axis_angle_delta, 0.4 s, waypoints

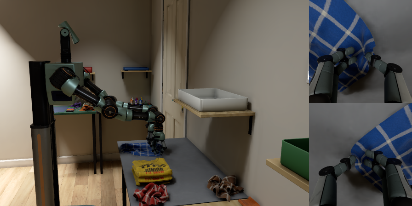R 630 -103 778, 1 4 -100, -76 65 2, 18, tips 0 -19 145, 12 18 147, -12 14 147. L 619 82 778, 2 -5 -100, 82 57 -1, 21, tips 0 20 146, 12 -21 147, -12 -16 147. Base. Camera 431 -1788 1413, 10 98 -18, 100 -10 1

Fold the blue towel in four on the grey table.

right position: 0.0 0.0 -0.4; rotation: 0.28 0.96 0.09 0.5; gripper: 0.3; thumb: 0.0 0.7 0.0; index: 0.0 -0.8 0.0; middle: 0.0 -0.9 -0.1
left position: -0.2 0.0 -0.6; rotation: -0.16 0.98 -0.12 0.6; gripper: 0.7; thumb: 0.0 -0.8 0.0; index: 0.0 0.7 0.0; middle: 0.0 0.8 0.0
base: -0.1 -0.1 0.0
